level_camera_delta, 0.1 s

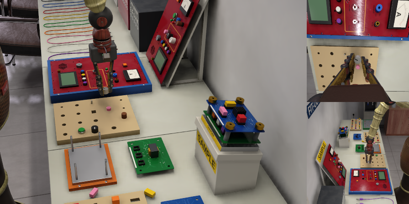R -171 840 1409, 1 100 0, 95 -1 31, 21. Base. Camera 1744, 1 54 84, 100 -1 0

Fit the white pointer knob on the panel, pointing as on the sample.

R498497507500518501479 B500500500
